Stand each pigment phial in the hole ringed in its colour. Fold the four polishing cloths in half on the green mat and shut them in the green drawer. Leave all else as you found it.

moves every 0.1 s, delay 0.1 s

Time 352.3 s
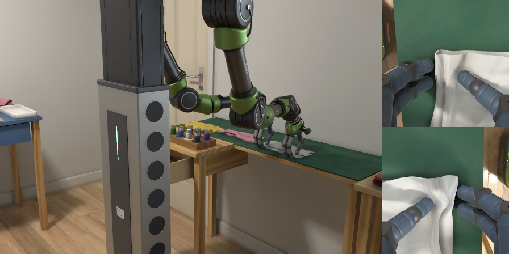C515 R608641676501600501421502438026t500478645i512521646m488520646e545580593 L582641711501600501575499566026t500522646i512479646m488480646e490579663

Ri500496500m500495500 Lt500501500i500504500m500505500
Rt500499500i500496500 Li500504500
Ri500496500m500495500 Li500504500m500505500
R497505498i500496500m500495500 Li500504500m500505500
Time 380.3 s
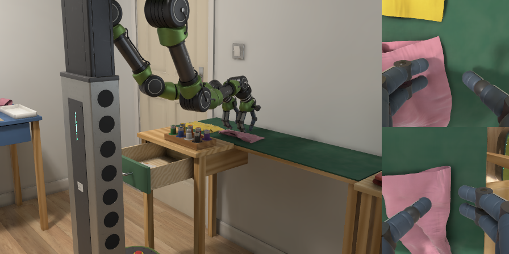C515 R565628735500600500421500438032t500475646i512524647m488524647e501577654 L553633782520597516573474563040t500529645i512472647m488472647e451573725

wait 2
L499500499
L499503499
R499499499 L499505499
L499507500
L499508500
L499509500
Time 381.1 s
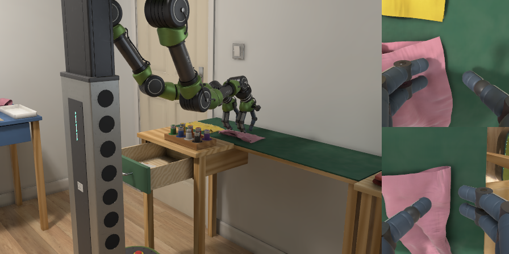C515 R565628735500600500421500438032t500475646i512524647m488524647e501577654 L553635781520597516573474563040t500529645i512472647m488472647e451573725

L499508500
L499506500501499499500
hold
L499502499
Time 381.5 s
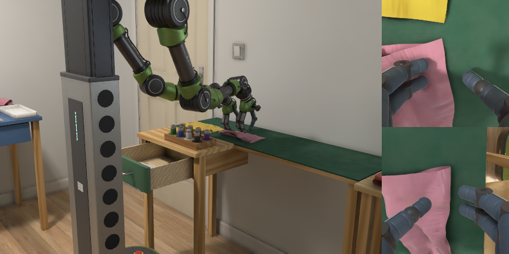C515 R565628735500600500421500438032t500475646i512524647m488524647e501577654 L553637782520597516573474564040t500529645i512472647m488472647e451573725

L499500499500500500500
hold
hold
hold
hold
